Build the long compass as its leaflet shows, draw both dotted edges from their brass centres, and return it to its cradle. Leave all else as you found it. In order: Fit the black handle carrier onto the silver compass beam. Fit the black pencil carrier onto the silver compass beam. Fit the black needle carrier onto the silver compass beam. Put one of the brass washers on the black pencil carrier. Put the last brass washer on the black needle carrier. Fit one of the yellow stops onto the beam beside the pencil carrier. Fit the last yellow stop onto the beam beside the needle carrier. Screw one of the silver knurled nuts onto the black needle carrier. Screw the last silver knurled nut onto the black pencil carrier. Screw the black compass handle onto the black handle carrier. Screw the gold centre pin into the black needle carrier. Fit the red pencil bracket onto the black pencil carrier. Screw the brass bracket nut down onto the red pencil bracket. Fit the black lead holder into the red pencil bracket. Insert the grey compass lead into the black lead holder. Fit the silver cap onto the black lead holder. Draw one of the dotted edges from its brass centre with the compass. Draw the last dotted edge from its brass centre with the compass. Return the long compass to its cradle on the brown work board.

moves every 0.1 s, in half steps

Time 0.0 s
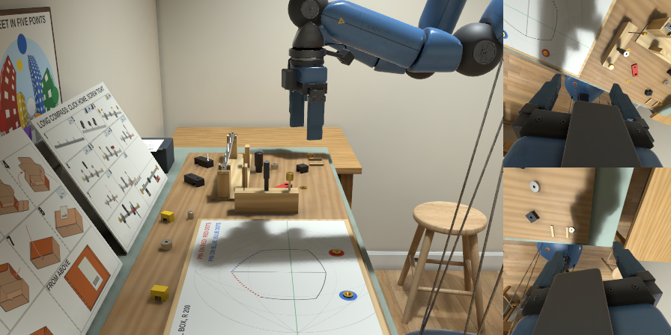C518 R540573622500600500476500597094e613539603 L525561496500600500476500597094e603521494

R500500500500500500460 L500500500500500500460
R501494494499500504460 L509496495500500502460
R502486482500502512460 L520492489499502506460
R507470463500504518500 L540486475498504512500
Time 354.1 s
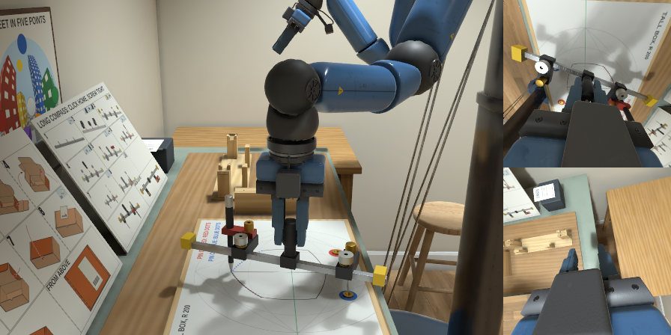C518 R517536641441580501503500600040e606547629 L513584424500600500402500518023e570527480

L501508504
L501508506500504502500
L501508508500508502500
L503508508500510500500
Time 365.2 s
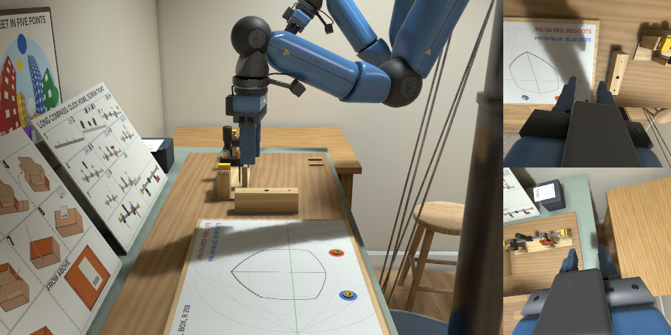C518 R517536641441580501503500600040e605547629 L498573487498600500519500598042e572538509

L521506392498514498500
L519504408498512498500
L514504427500510498500
L509502453500506500500
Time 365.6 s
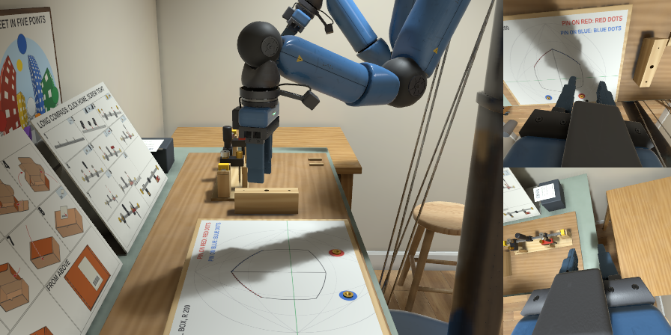C518 R517536640441580501503500600040e605547629 L502574467500600500528500596042e572537501

L506500473498504500500
L502500486
hold
hold
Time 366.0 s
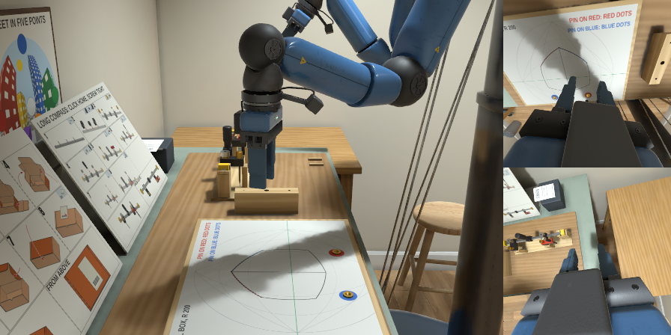C518 R517536641441581501503500600040e605547629 L503574463500600500530500595042e571536499

hold
hold
hold
hold
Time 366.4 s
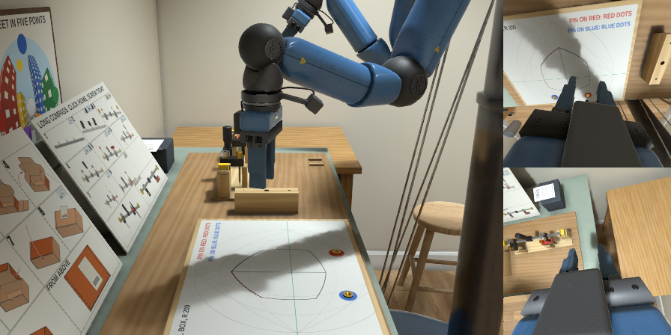C518 R517536641441581501503500600040e605547629 L503574463500600500530500595042e571536499

hold
hold
hold
hold
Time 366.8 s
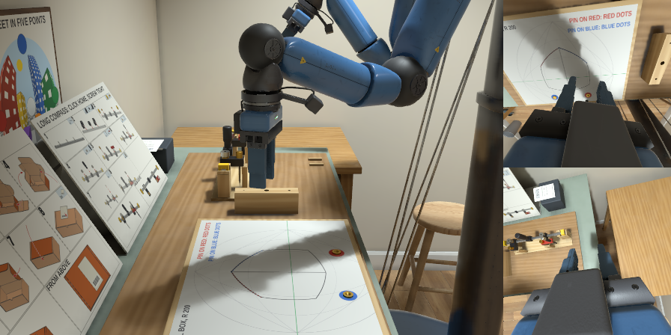C518 R517536641441581501503500600040e605547629 L503574463500600500530500595042e571536500

done
